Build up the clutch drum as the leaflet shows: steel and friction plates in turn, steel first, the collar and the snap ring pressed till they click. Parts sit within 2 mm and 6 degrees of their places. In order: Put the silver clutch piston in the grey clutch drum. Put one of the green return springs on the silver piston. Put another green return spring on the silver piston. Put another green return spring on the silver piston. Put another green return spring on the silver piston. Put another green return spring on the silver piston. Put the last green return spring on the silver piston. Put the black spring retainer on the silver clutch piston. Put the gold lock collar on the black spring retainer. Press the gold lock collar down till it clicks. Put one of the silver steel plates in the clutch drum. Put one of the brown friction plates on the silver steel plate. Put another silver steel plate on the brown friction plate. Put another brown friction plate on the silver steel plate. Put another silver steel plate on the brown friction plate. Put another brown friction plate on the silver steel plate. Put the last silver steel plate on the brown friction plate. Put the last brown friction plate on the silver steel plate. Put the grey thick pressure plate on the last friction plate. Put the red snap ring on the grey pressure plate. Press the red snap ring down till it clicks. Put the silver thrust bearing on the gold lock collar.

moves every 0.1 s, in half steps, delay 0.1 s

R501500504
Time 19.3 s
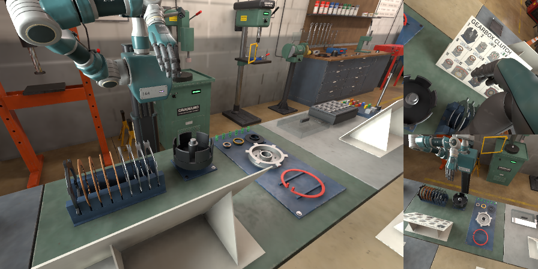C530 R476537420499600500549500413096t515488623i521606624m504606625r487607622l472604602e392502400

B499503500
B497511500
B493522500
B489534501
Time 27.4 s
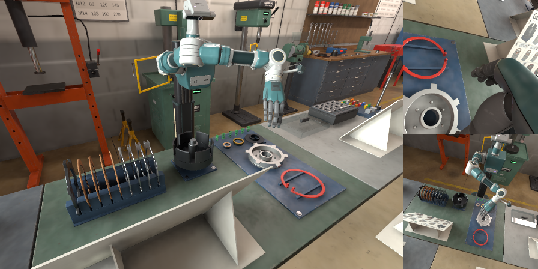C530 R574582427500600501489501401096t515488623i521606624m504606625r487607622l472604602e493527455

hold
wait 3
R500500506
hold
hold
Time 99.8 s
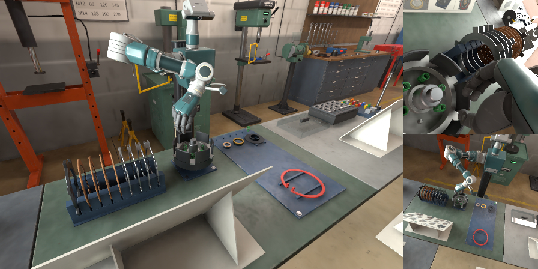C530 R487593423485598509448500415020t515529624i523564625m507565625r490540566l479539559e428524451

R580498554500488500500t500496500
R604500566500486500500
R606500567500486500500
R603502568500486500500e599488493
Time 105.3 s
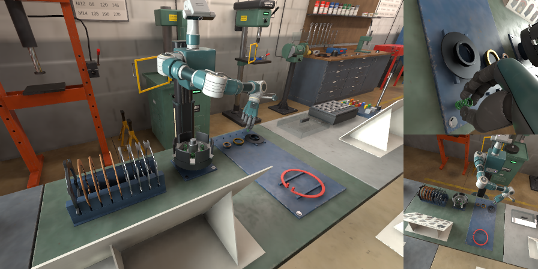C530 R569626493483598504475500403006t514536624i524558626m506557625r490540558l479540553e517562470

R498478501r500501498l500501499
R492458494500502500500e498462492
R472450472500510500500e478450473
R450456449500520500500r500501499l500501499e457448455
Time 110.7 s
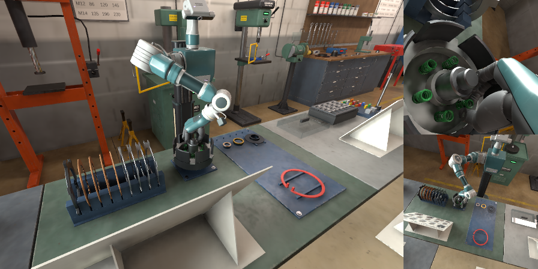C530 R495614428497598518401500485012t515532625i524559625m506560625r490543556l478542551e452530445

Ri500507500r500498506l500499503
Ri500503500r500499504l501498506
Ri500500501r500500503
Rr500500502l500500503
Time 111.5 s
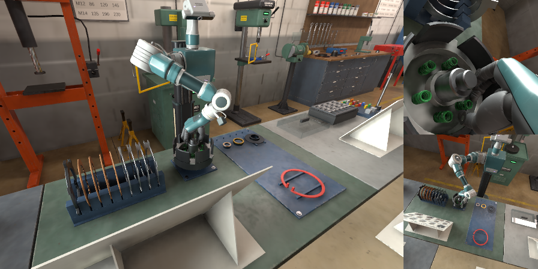C530 R495610428497598517401500485020t515529625i524564625m506564625r490540564l478539559e450527446

R501394504r500500502e484450519
R501426504
R501470504500500500500
hold
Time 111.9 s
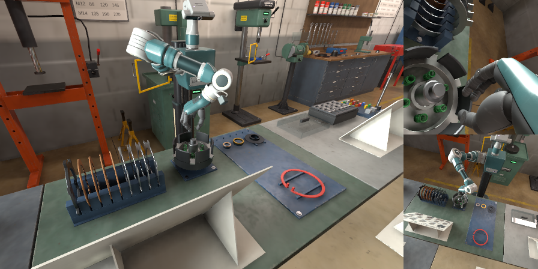C530 R495593428497598517401500485019t515530625i524564625m506564625r490540566l479539560e448520449

hold
R515500509499488498500t500497500i500503500m500502500
R528500513498476499500t500492500i500508500m500508500
R538498517497468497500t500487500i500513500m500513500
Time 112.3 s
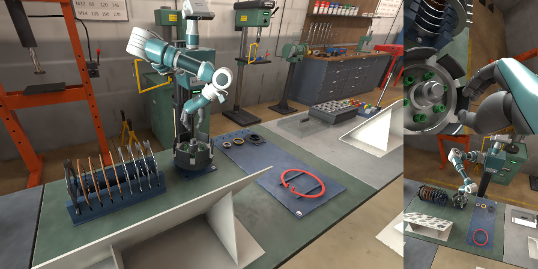C530 R497593428497599517402501480022t515528625i524565625m506566625r490540566l479539560e449520449

R539498517497468497500t500483499i500517500m500517500
R537498515497470497500t500484499i500516500m500516500
R535500514497470497500t500489500
R535500516497468497500
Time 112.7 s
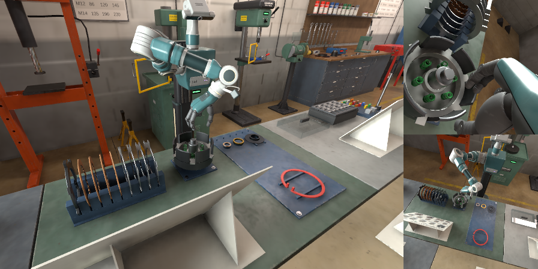C530 R504593431496599514409502459059t515510624i524584625m506585625r490540566l479539560e453518449

R535498516497468497500
R539498517497466497500
R544498518497464497500
R547502521497462497500e524492504
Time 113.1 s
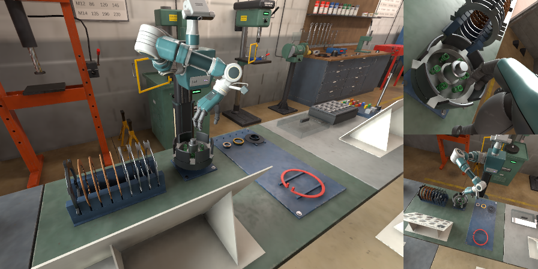C530 R513593434495599511423504436066t515506625i524587625m506587625r490540566l479539560e457517449

R547502523497462497500
R547504523497464497500
R547504523497466497500
R546508525497468497500
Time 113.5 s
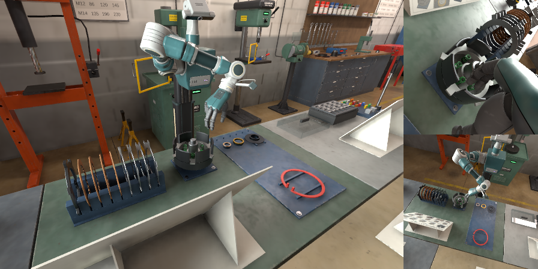C530 R521594437494599509440504420065t515506625i524587625m506587625r490540566l479539560e462516450

R546508527497470497500
R546510527497472497500
R546510527497474497500
R544514528499476496500
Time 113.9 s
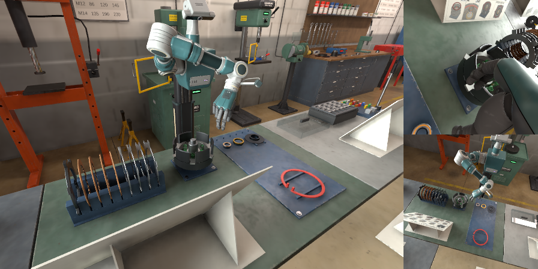C530 R531596442495600506458503409065t515506625i524587625m506587625r490540566l479539560e468517451

R545516530499476496500
R548518533497478497500
R555522537497478497500
R563526544498476499500e554510511
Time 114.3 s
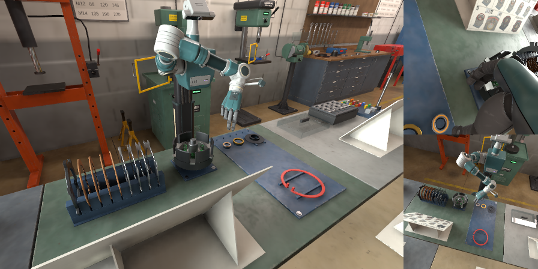C530 R540600448496600504473503404065t515506625i524587625m506587625r490540566l479539560e476519451

R568530546498472499500e559512514
R569530550497472497500
R569532550499472496500
R571530550499472496500
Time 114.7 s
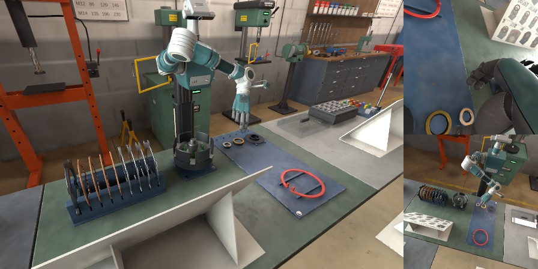C530 R554606457497600502492502400065t515506625i524587625m506587625r490540566l479539560e488522455

R571532550497472497500
R571530550497472497500
R566528547497474497500
R543518530499482496500
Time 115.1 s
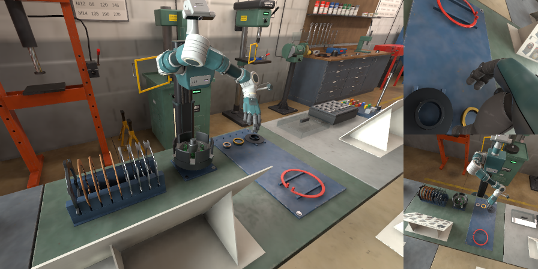C530 R568612467499600501512501401065t515506625i524587625m506587625r490540566l479539560e500527459

R516508514
hold
hold
hold
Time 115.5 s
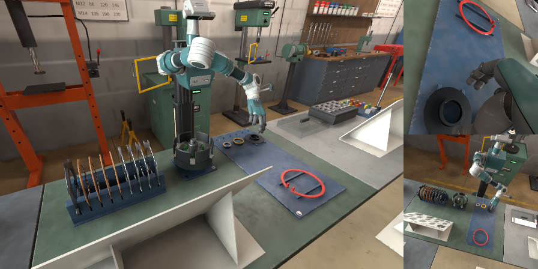C530 R572614469500600500518500402066t515506625i524587625m506587625r490540566l479539560e501528460

hold
hold
R498498501
hold
hold
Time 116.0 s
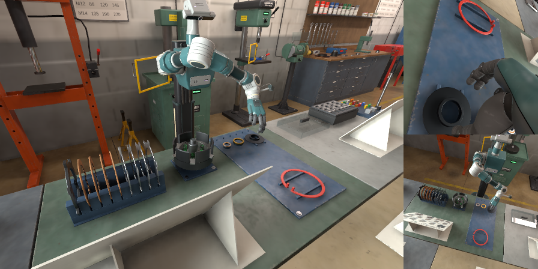C530 R572614469500600500518500402066t515506625i524587625m506587625r490540566l479539560e501528460

hold
R499524504e505526495
R498546507e508552490
R498558507e510560491
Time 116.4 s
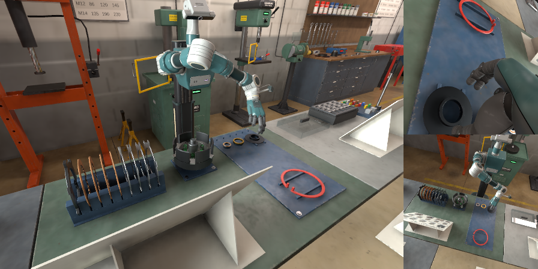C530 R572620470500600501518501402066t515506625i524587625m506587625r490540566l479539560e502532459

R499550504498500501500
R499540504
R499530504e503532497
Re498528494
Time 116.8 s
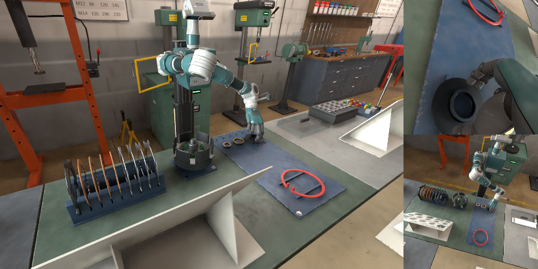C530 R572627470500600500518500402066t515506625i524587625m506587625r490540566l479539560e503540458

R499506502
hold
hold
Rt500502500i500497500m500497500
Rt500504500i500494500m500495500
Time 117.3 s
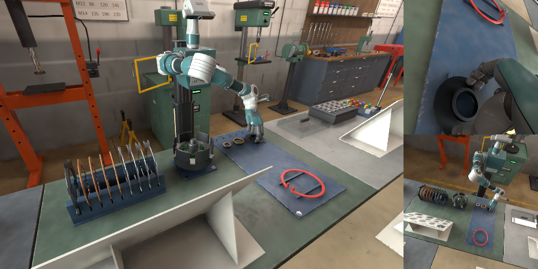C530 R572627470500600500518500402065t515506625i524587625m506587625r490540566l479539560e503542457

hold
Ri500495500m500495500
Rt500504500i500495500m500495500
Rt500504500i500495500m500495500
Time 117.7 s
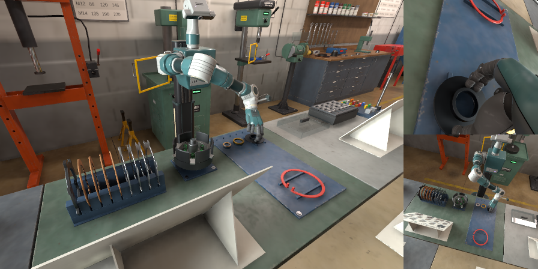C530 R572627470500600500518500402058t515507625i524580625m506582625r490540566l479539560e503542457

Rt500499500i500495500m500495500
Rt500499500i500501500m500495500
Ri500501500
Rt500502500i500499500m501500500
Rt501513499i499494499m500496499r500500499l500500499
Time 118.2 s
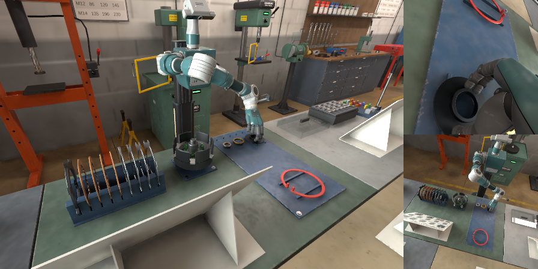C530 R572627470500600500518500402056t515506624i524579625m506577625r490540566l479539560e503542457

Rt501524498i499488499m500490498r500500497l500500497
Rt502531495i499485497m499487496
Rt502524496r500500497
Rt502528494i498483497m500484496r500500497l501501498
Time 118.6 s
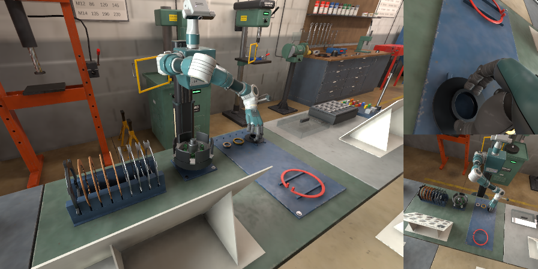C530 R572627470500600500518500402045t515515624i524575625m506575624r490540563l479539557e503542457

Ri498483497l501501498
Rr500500497l501501498
Rr500500497l500500498
hold
R499500504r500501497l500500498
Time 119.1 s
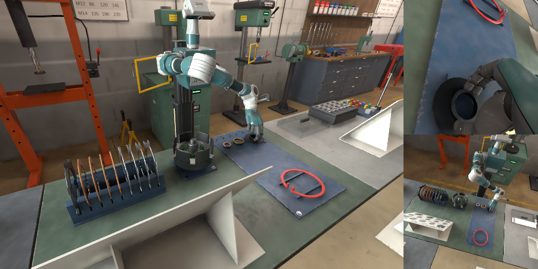C530 R571627470500600500518500402044t515514624i524574625m507574625r490540559l479540554e503541457

R499482502
R492460500
R471444483r499501499l500501499
R445442465
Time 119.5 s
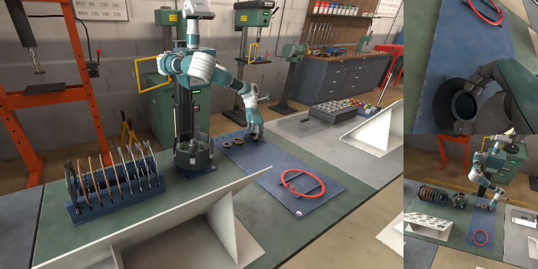C530 R571623470500600500518500402044t515514624i524574625m507573625r491541557l479540552e499537456

R427444451
R420442446r500502499l500501499
R418442445
R416442447
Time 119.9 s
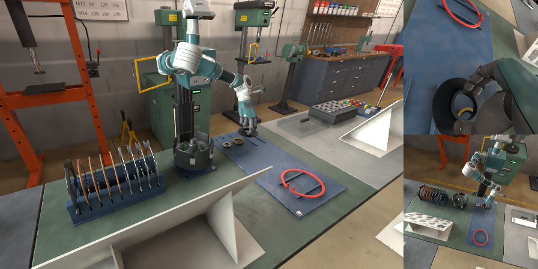C530 R554610458500600500518500402044t515514624i524574625m507573625r490543556l478542551e480528449

R416446447
R418446445
R418452445e386476501
R415458444e386484507
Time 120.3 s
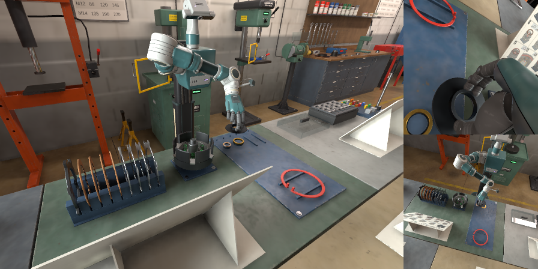C530 R536599446500600500518500402044t515514624i524574625m507573625r490543556l478542551e457522447

R411468443e385494511
R410476441
R408486441
R408492439
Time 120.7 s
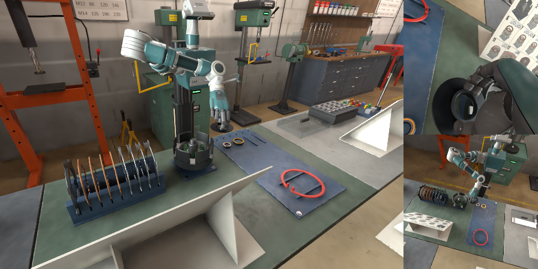C530 R520595435500600500518500402044t515514624i524574625m507573625r490543556l478542551e433523450

R403498438
R403500438e400530536
R418510447
R440518460
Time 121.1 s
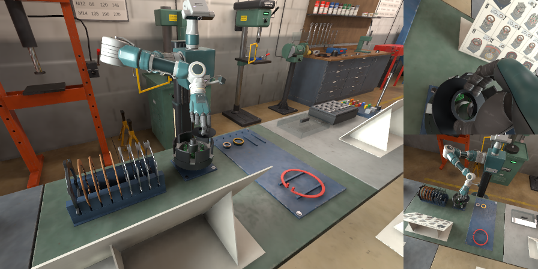C530 R501595422500600500518500402044t515514624i524574625m507573625r490543556l478542551e413529457

R468516479e468530510
hold
hold
R501496504
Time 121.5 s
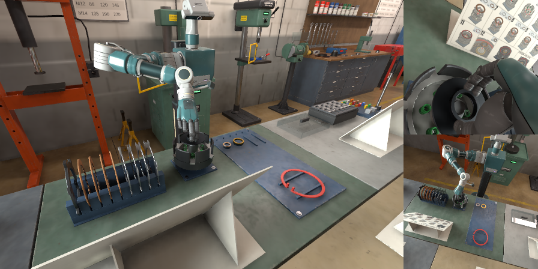C530 R495598417500600500518500402044t515514624i524574625m507573625r490543556l478542551e410532458

R501498502
R503506503504500499500
R505516505507500496500
R505522503
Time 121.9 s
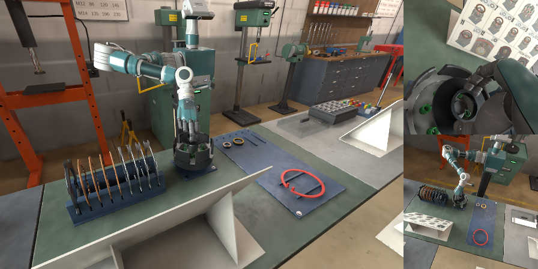C530 R495599418501600502518501402044t515514624i524574625m507573625r490543556l478542551e410533458

R501526504
R501526504
R501526504
R501524504
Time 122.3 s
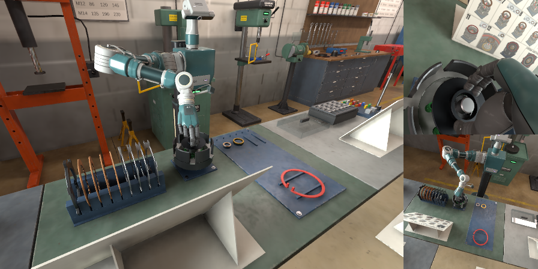C530 R496605418502600503518503402044t515514624i524574625m507574625r490543556l478542551e410535457

R501522504
R501512504
hold
hold
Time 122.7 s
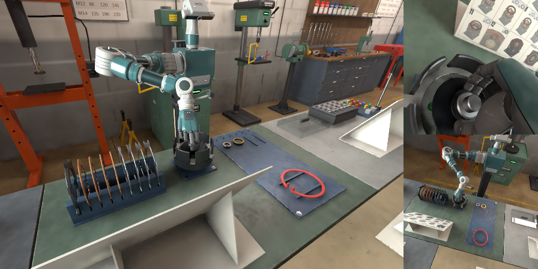C530 R496608418502600503518503402044t515514624i524574625m507574625r490543556l478542551e411536456

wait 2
R501498504t501515498i499492499m500493498
Rt501500500i500499500m500499500
Rt500499500i500501500m500501500
Rt500498500i500501500m500501500
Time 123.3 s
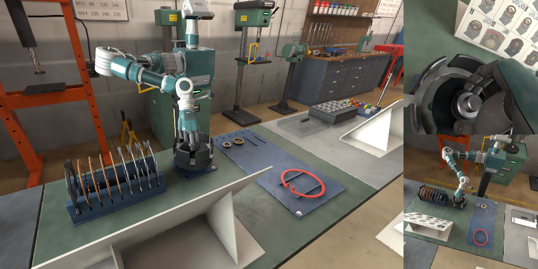C530 R496608418502600503518503402047t515513624i524575626m507575626r490543556l478542551e411536456

Rt500498500i500502500m500502500
Rt500497500i500503500m500502500
Rt500494500i500510500m500510500r500498504l501498502
Rt500496500r500499504l500499503
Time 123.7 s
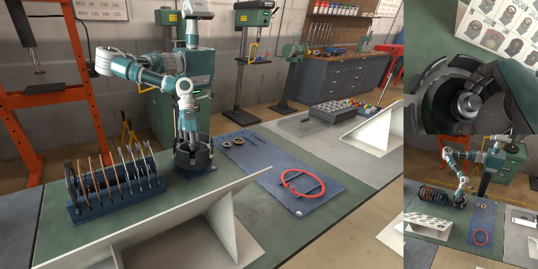C530 R496608418502600503518503402058t515508625i524582626m507582626r490542558l478541552e411536456

Rt500498500i500506500m500507500r500498507l501498506
Rt500501500l500499504
Rr500500504
Rr500500502l500500502
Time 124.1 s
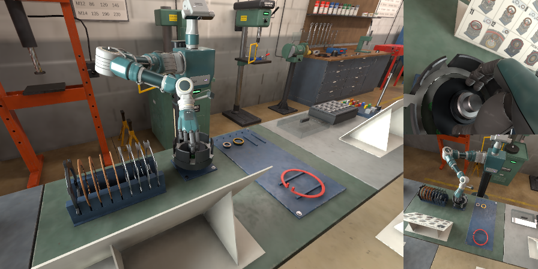C530 R496608418502600503518503402062t515508624i524585626m507586626r490541563l478540557e411536456

R501490504r500500502
R501472504
R501454504r500500502l500500501
R501442502r500499501
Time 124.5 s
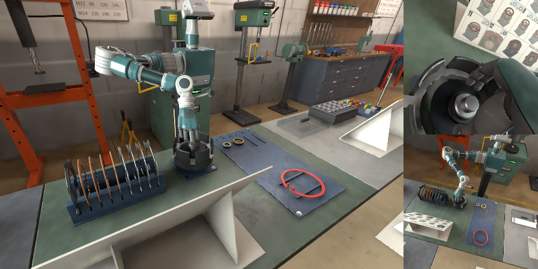C530 R496603418502600503518503402062t515508624i524585626m507586626r490541565l478540558e410535457

R501452502
R501474502l501499501
hold
hold
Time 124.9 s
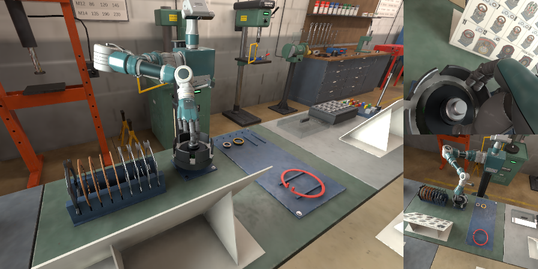C530 R496597418502600503518503402062t515508624i524585626m507586626r490540566l479539559e409533458

R534494528t500497500i500503500m500503500e528480489
R568490555
R588488570498500501500
R588490570499500502500
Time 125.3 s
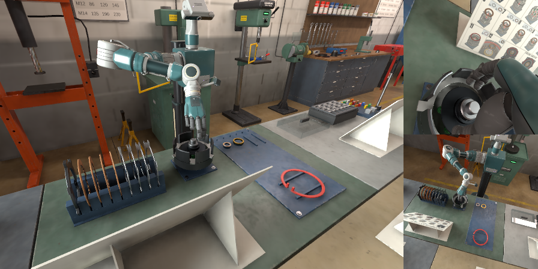C530 R506596426502600503518502402067t515506625i524588626m507588626r490540566l479539559e419528454

R584494567
R582500568498500501500e591474476
R579510566e596480481
R579520564
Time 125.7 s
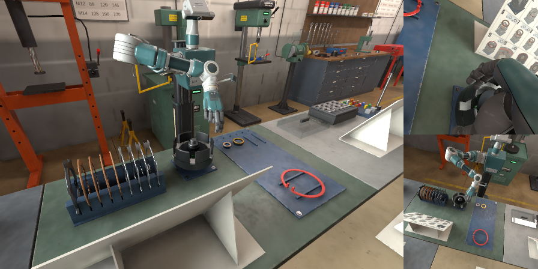C530 R524597441501600501518501402067t515506624i524588626m507589626r490540566l479539559e439523449

R576532561
R573542558498500501500
R571550558
R570554556
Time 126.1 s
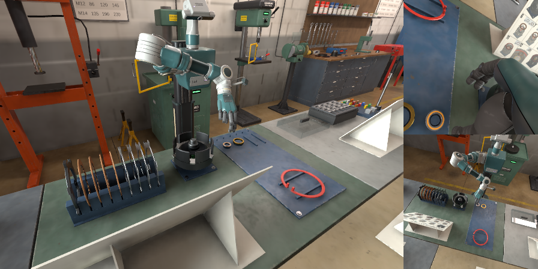C530 R537604451500600501517501402068t515506624i524588626m507589626r490540566l479539559e461525447

R570556556498498501500
R565554553
R543536536
hold
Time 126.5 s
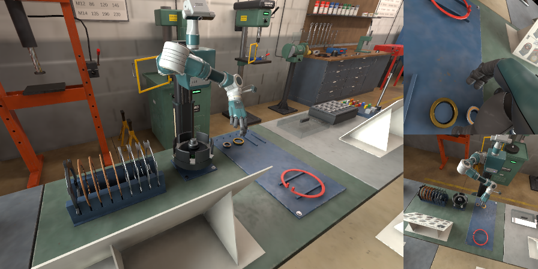C530 R550615461500600500518500402068t515506624i524588626m507589626r490540566l479539559e479532448

hold
hold
R499524502
R499548504
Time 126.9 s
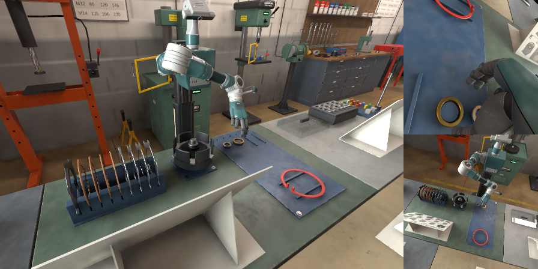C530 R550616461500600500518500402068t515506624i524588626m507589626r490540566l479539559e479533448

R499558504
R499550504e515526500
R497542505
R499530504
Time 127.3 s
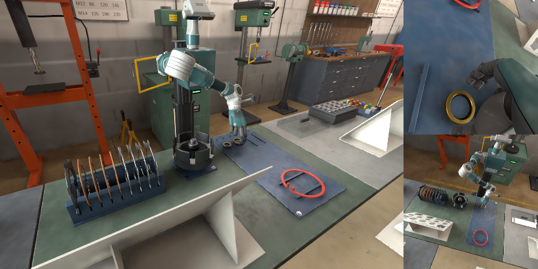C530 R549627461500600500518500402068t515506624i524588626m507589626r490540566l479539559e482539448

R501516502
hold
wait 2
Rt500505500i500497500m500495500
hold
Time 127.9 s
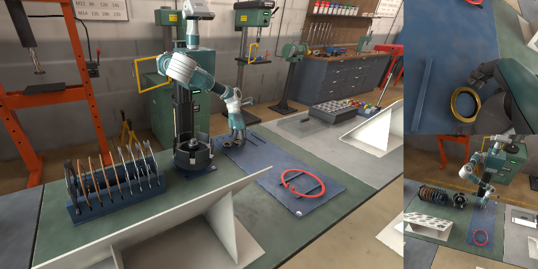C530 R549629461500600500518500402067t515506625i524588626m507589626r490540566l479539559e482540448

Rm500495500
Rt500504500i500497500m500495500
Rt500504500i500497500m500495500
Rt500504500i500497500m500494500
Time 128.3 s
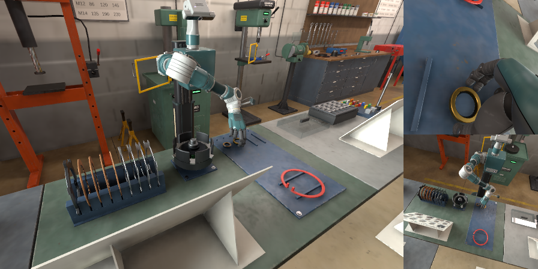C530 R549629461500600500518500402057t515511625i524584626m507582626r490540566l479539559e482540448

Rt500504500i500496500m500494500
Rt500499500i500496500m500499500
Ri500495500
Ri500494500
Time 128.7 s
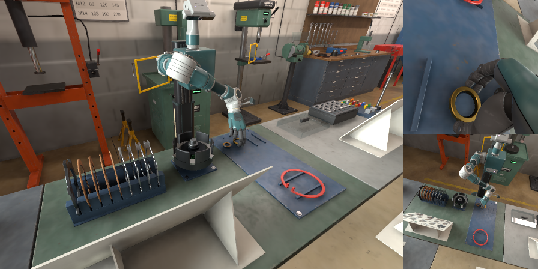C530 R549629461500600500518500402052t515512625i524580626m507579626r490540566l479539559e482540448

hold
Rt500508499i499497499m499496499
Rt501517498i499494499m499492498r500500497l500500498
Rt502523496i499491498m499489497
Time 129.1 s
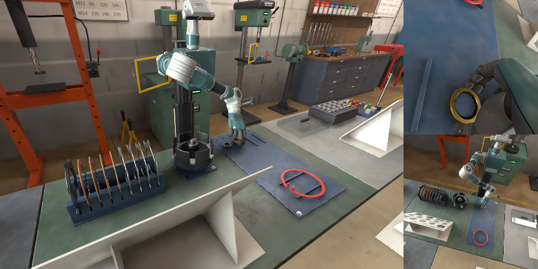C530 R549629461500600500518500402049t515513624i524577626m506577625r490540565l479539559e482540448

Rt502521497r500500497l501500497
Rt501521497i499488498m500489497r500500497l501501497
Rr500500497
Rr500500497l500500498
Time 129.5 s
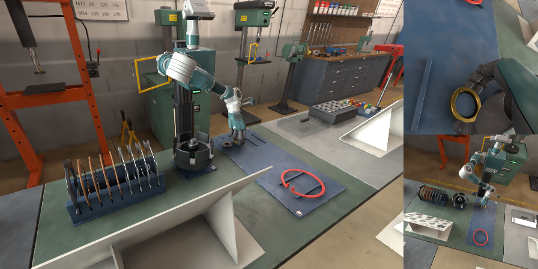C530 R549629461500600500518500402048t515514624i524577625m506576625r490540561l479540555e482540448

Rr500500497l500500498
hold
Rr500501498l500501498
R501488502
R499468502
